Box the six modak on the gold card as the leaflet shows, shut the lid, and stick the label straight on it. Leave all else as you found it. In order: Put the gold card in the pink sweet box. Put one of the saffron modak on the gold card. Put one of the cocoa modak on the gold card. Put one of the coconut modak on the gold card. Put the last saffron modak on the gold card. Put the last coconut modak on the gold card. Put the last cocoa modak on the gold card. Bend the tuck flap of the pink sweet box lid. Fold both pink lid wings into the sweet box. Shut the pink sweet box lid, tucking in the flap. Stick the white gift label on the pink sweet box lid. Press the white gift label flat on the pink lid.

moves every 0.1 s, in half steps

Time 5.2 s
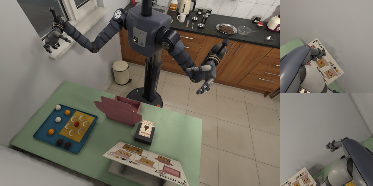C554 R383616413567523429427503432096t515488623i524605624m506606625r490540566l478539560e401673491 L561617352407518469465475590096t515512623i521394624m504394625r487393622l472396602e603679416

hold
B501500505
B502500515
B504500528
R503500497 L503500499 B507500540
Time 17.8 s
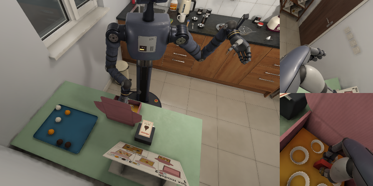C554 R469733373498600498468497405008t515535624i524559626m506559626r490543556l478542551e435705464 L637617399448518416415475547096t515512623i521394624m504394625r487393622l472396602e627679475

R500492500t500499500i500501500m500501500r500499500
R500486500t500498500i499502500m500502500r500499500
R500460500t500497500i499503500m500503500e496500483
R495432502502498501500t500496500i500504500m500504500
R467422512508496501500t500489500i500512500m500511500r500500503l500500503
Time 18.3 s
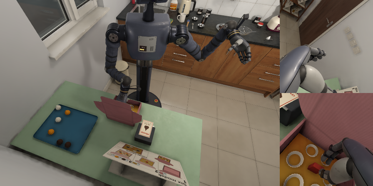C554 R468722374498600499469498405018t514530625i523563625m506564626r490542556l478542551e434705460 L637617399448518416415475547096t515512623i521394624m504394625r487393622l472396602e627679475

R434428521514494502500t500485500i501515500m500515500r500499504l500499503
R406452531521490502500r500499507l501498506
R390478537527490503500l500499503
R385494539527488503500i500502500r500500504l500500503
R384496537525488502500t501499500l500500502
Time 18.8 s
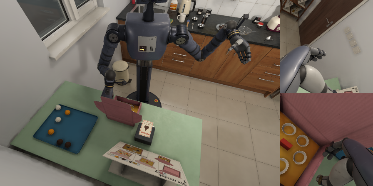C554 R441714384495598519478517404046t514516625i524577625m506577626r490541564l478540557e419700461 L637617399448518416415475547096t515512623i521394624m504394625r487393622l472396602e627679475

R382498531523486501500r500500502
R381500523518482499500
R379502507508476497500l500500501
R380506489499472493500
R389510469487466485500
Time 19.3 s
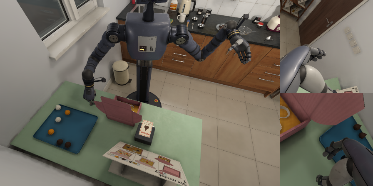C554 R410714386494596526500526403046t515516625i524577625m506577626r490541566l478540559e402689470 L637617399448518416415475547096t515512623i521394624m504394625r487393622l472396602e627679475

R398512454475462483500l501499501
R397512451470458485500
R390512457467458490500
R383512469468458497500e481484483
R380512481472458503500e481484474
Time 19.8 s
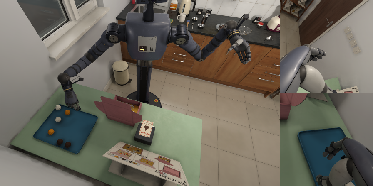C554 R380717374499600498538499408046t515516625i524577625m506577626r490541566l479539560e395682470 L637617399448518416415475547096t515512623i521394624m504394625r487393622l472396602e627679475

R381508492474460509500
R385506498476464511500
R406504501480470511500
R432504501486478507500
R463504499493488506500
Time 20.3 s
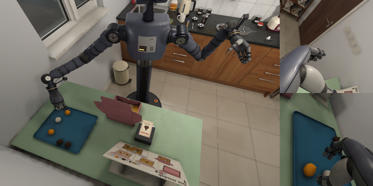C554 R355719373495598480562487423046t515516625i524577625m506577626r490541566l479539560e389676461 L636617399448518416415475547096t515512623i521394624m504394625r487393622l472396602e627679475

hold
hold
hold
hold
R507524494
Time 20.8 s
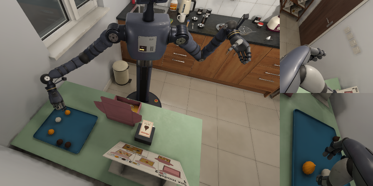C554 R355719373494598479563488423046t515516625i524577625m506577626r490541566l479539560e389676460 L637617399448518416415475547096t515512623i521394624m504394625r487393622l472396602e627679475

R512550488
R511560490503500499500
R505554493
R502548496
R500540500
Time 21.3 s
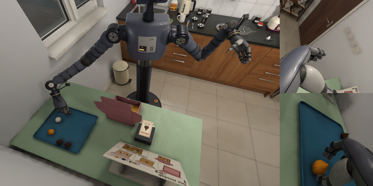C554 R357734370494598481563488423046t515516625i524577625m506577626r490541566l479539560e392679455 L637617399448518416415475547096t515512623i521394624m504394625r487393622l472396602e627679475

R500524500
hold
hold
hold
Rt500505500i500495500m500494500
hold
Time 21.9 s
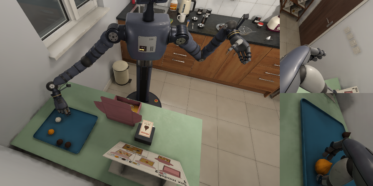C554 R357736370494598480563488423041t515518625i524575625m506574626r490541566l479539560e393680454 L637617399448518416415475547096t515512623i521394624m504394625r487393622l472396602e627679475

Rt500505500i500495500m500494500
Rt500505500i500495500m500494500
Rt500505500i500495500m500494500
Rt500501500i500495500m500499500
Rt500503499i500499500m500498499
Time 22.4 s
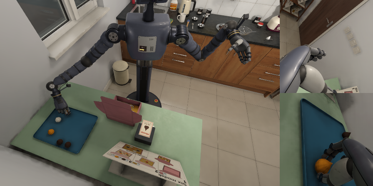C554 R357735370494598480563488423032t515521625i524569626m506569626r490541566l479539560e393680454 L637617399448518416415475547096t515512623i521394624m504394625r487393622l472396602e627679475

Rt500508498i500498499m500496498r500500498l500500498
Rt500510498m500495498r500500497
Ri499496499r500500497l501500497
R504482502r500500497
R510450502500498500500r500500497l501500497
R534432506499492502500r500500497
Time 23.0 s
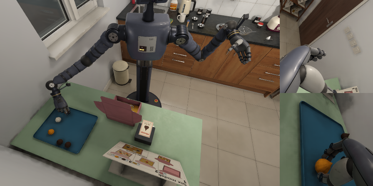C554 R358731371494598481563488423031t515523624i523569625m507568625r490540562l479539556e392679456 L637617399448518416415475547096t515512623i521394624m504394625r487393622l472396602e627679475

R574438515499484502500
R603452523500478500500t501509499r500501498l500501498
R614460523500476500500
R617466522499478497500
R618470521499478497500r499501498l500501499
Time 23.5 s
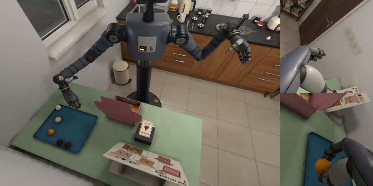C554 R383718376496598479576489436031t515523625i523569625m507568625r491541559l479540553e395682470 L637617399448518416415475547096t515512623i521394624m504394625r487393622l472396602e627679475

R619474521499480497500
R619476521498482495500
R619480521498484495500
R620484519497486497500
R623488514499486497500
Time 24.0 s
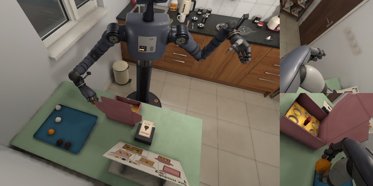C554 R416712381502597477585486449031t515523625i523569625m507568625r490542557l479541552e400686478 L637617399448518416415475547096t515512623i521394624m504394625r487393622l472396602e627679475

R622494511499486497500
R621498507501486498500e527522488
R622502505501488498500e531528479
R623506503500488500500e532530472
R624508501500488500500e537532466
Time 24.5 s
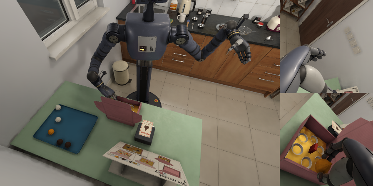C554 R449712384505597478590486459031t515523625i523569625m507568625r490542557l479541552e407692474 L637617399448518416415475547096t515512623i521394624m504394625r487393622l472396602e627679475

R623508499502488501500e544532458
R620510500502488501500e552532455
R607508500502490501500e552530461
R584506502500492500500
R554504502
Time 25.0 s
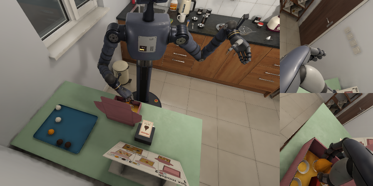C554 R478714383505598479594488468031t515523625i523569625m507568625r490542557l479541552e420700463 L637617399448518416415475547096t515512623i521394624m504394625r487393622l472396602e627679475

R522502501500498500500
hold
hold
hold
hold
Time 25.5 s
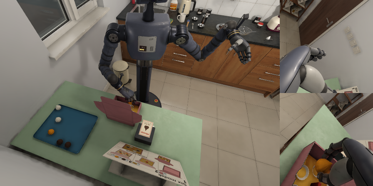C554 R481714383505598480594488469031t515523625i523569625m507568625r490542557l479541552e421701462 L637617399448518416415475547096t515512623i521394624m504394625r487393622l472396602e627679475

R499532502
R499564502501498498500
R499580502e509504534
R499576502
R502562501
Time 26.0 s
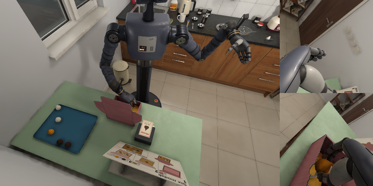C554 R481729384506598480594488470031t515523625i523569625m507568625r490542557l479541552e423701468 L637617399448518416415475547096t515512623i521394624m504394625r487393622l472396602e627679475

R502542501
R500522500
hold
hold
R500498500t500506499i500498500m500497500
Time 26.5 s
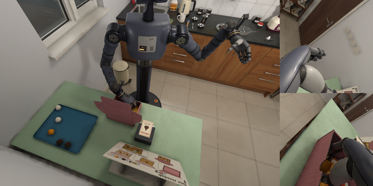C554 R481735384506598480594488470031t515523625i523569625m507568625r490542557l479541552e423701469 L637617399448518416415475547096t515512623i521394624m504394625r487393622l472396602e627679475

R500496500t500502500i500499500m500499500
R500492500t500499500i500501500m500501500
R500484500t500498500i500502500m500502500
R500456500t500497500i500503500m500503500
R494430499500504500500t500495500i500506500m500506500r500500501l500500501
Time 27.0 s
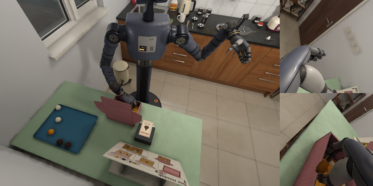C554 R481730384506598480594488470035t515520625i524571626m507571626r490542557l479541552e422701468 L637617399448518416415475547096t515512623i521394624m504394625r487393622l472396602e627679475

R461418500502516496500t500494500i500506500m500507500r500498503l500498503e485494504
R425424502503532493500t500496500r500499506l501497503
R396446503503544488500i500502500l501498503
R379470502504552486500t500500499m500501499r500500504e481480568
R372484503506554487500l500500502e494482569
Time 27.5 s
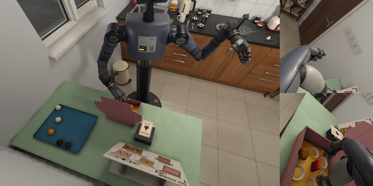C554 R460714384508598480579481442047t515515625i524577626m507578626r490540564l479538556e417697477 L637617399448518416415475547096t515512623i521394624m504394625r487393622l472396602e627679475

R372486503506554487500r500500502e502486560
R372488499506556487500e507490549
R371490496506556487500r500500501l501501501e510496533
R371492490503556488500
R375496483503558488500l500501501
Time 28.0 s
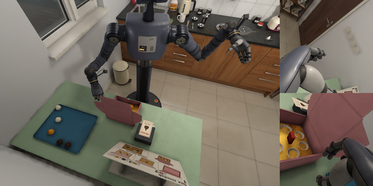C554 R427710384510597479539477411047t515515624i524577626m507578625r490540566l479539558e418695488 L637617399448518416415475547096t515512623i521394624m504394625r487393622l472396602e627679475

R378504469503558488500l500500501
R384510456501556487500l500500501
R394518437501556487500e512522433
R404526419498554488500e515526415
R420532404498550490500e519522401
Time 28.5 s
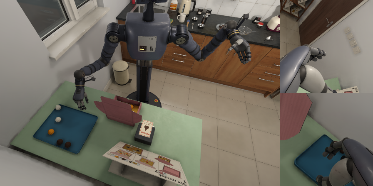C554 R397713370511596475487476404047t515515624i524577626m507578625r490540566l479539559e420699475 L637617400448518416415475547096t515512623i521394624m504394625r487393622l472396602e627679475

R432534396497546492500e522516394
R436530392498548490500e524508384
R439524390498550490500e528500375
R437514390500554489500
R439506390501556487500
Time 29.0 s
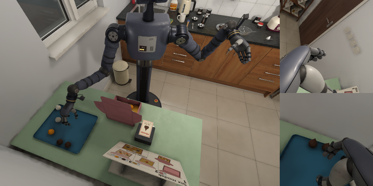C554 R379720342509595469444479420047t515515624i524577626m507578625r490540566l479539559e426700443 L637617399448518416415475547096t515512623i521394624m504394625r487393622l472396602e627679475

R438498392501556487500
R441496396500554489500
R452494414501546492500
R467494436501534494500
R483496464502520496500
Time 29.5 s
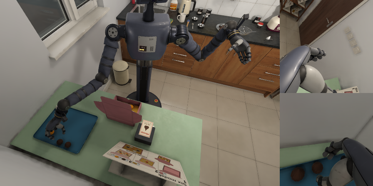C554 R365719318506594467413488451047t515515624i524577626m507578625r490540566l479539559e427685413 L637617399448518416415475547096t515512623i521394624m504394625r487393622l472396602e627679475

R495498487
hold
R500500500499500502500
R501500498
R501504498
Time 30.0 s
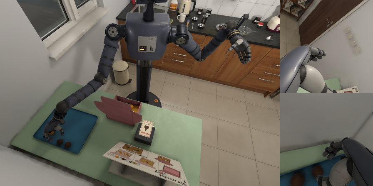C554 R364718316505594467412488454047t515515624i524577626m507578625r490540566l479539559e427683411 L637617399448518416415475547096t515512623i521394624m504394625r487393622l472396602e627679475

R492526492
R484548487
R483556488501498503500
R491556492
R495552496
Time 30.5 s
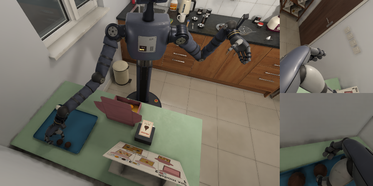C554 R361730314504595468412488453047t515515624i524577626m507578625r490540566l479539559e424679408 L636617399448518416415475547096t515512623i521394624m504394625r487393622l472396602e627679475

R498542499
R502524501
R501508503
hold
hold
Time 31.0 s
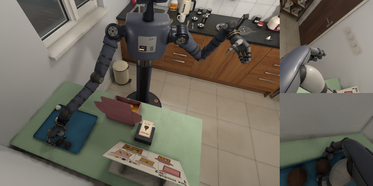C554 R361736314504594467412488454047t515515624i524577626m507578625r490540566l479539559e422678408 L637617399448518416415475547096t515512623i521394624m504394625r487393622l472396602e627679475

Rt500504500i500495500m500496500
Rt500505500m500495500
Ri500494500
Rt500504500i500494500m500495500
Rt500503500i500494500m500496500
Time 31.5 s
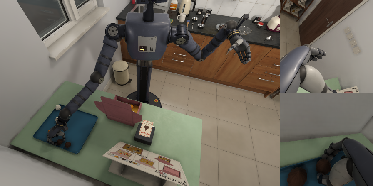C554 R361736314504594468412488454034t515521624i524569626m507571625r490540566l479539559e422678408 L637617399448518416415475547096t515512623i521394624m504394625r487393622l472396602e627679475

Rt500504500i500494500m500495500
Rt500499500i500499499m500495500
Rm500498500
Rt500505499i499496499
Rt500509499i499495500r500500497l500500498
R500494500t500507499i500496500l501500497
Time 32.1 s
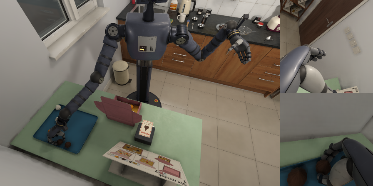C554 R361736314504594467412488454032t515521624i524567625m507569625r490540565l479539559e422678408 L637617399448518416415475547096t515512623i521394624m504394625r487393622l472396602e627679475

R503466508498498499500r500500497
R508438523494494498500i500496499r500500497l501501498
R519442552488488497500t501506499m499498499l500501498
R527462577485480495500i499495499r500501498
R537476597483476495500t502508499i499494499m500496499r500501498l500501498
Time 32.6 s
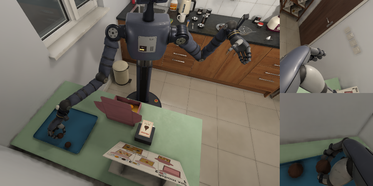C554 R365725324509592461416486447031t515521624i524567626m506569625r490540561l479540555e427691421 L637617399448518416415475547096t515512623i521394624m504394625r487393622l472396602e627679475

R540478609479472493500m500497499r500501498
R549482619480470491500r500501498l500501498
R552478621488470493500r500501498
R558476617499474493500
R565474611515478491500
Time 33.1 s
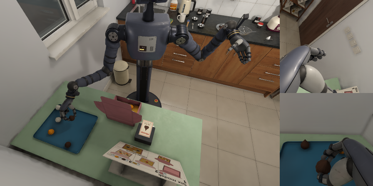C554 R378718354524586455430483430031t515521624i524566626m506568625r490542558l478541553e430703454 L637617399448518416415475547096t515512623i521394624m504394625r487393622l472396602e627679475

R570476605530484491500
R574476595544488493500
R583478584552492496500
R596478570553494499500
R611484555546494500500
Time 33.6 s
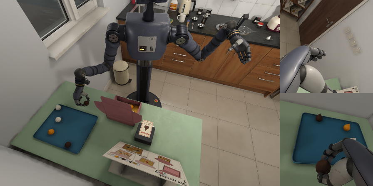C554 R400712380530595491437513423031t515521624i524566626m506568625r490542558l478541552e428703467 L637617399448518416415475547096t515512623i521394624m504394625r487393622l472396602e627679475

R624490532532494501500
R630494511516492503500
R633498495501490503500e540512498
R633502484492490503500e525506507
R631504474483492504500e507500509
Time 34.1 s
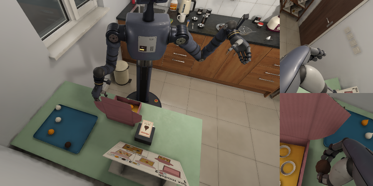C554 R435711383527596504442520421031t515521624i524566626m506568625r490542558l478541552e435705467 L637617399448518416415475547096t515512623i521394624m504394625r487393622l472396602e627679475

R628506466477490503500e510502507
R627508464475490502500e512504498
R629508464474490504500e516504489
R627508464472490503500e510502478
R617508466475490502500t500508499i499494498m500499500e513502471
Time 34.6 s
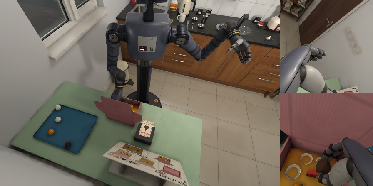C554 R469713373523596485449498414031t515521624i524566626m506568625r490542558l478541552e438706465 L637617399448518416415475547096t515512623i521394624m504394625r487393622l472396602e627679475

R594506473480492502500e505500467
R564504482487496501500e505500474
R530502491494498499500
hold
R498500499
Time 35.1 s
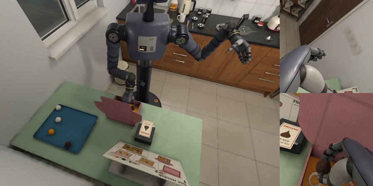C554 R484714368522594476452489413031t514521624i524566625m506568625r490542558l478541552e439706460 L637617399448518416415475547096t515512623i521394624m504394625r487393622l472396602e627679475

hold
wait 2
R498500499
hold
hold
R499534502
